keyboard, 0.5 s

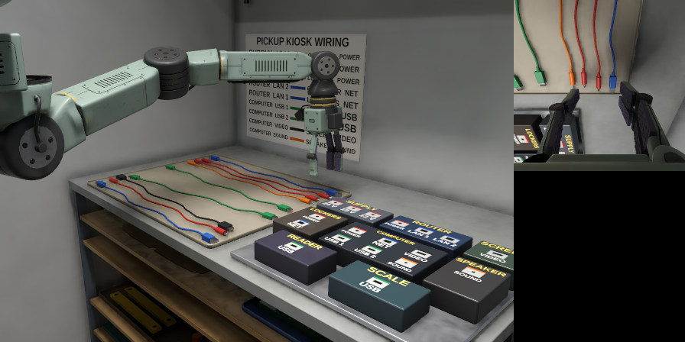R 166 322 1130, 5 100 -5, 74 0 67, 66. Base. Camera 1207, 0 28 96, 100 1 0

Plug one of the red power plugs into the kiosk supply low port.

> a2 f12 w1 x23
